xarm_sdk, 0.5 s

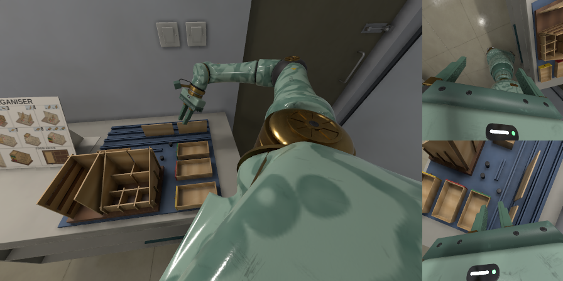R 455 -453 160, 28 47 -84, 92 -37 10, 24. L 402 217 361, 0 0 -100, 0 -100 0, 110. Base. Head -62 46. Camera 109 -72 543, 33 -61 -72, -88 -48 0
right.set_servo_cartesian([454.9, -453.3, 160.2, 172.9, -32.3, 72.2])
right.set_gripper_position(187)
left.set_servo_cartesian([401.9, 217.5, 361.4, -179.9, 0.2, 0.0])
left.set_gripper_position(850)
base.move(0.0, 0.0, 0.0)
head.move(-61.6, 45.8)

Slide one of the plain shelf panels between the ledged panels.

right.set_servo_cartesian([454.9, -452.3, 160.6, 172.9, -32.2, 72.2])
left.set_servo_cartesian([402.1, 218.5, 361.0, -180.0, 0.2, 0.0])
base.move(-46.8, -10.0, -8.9)
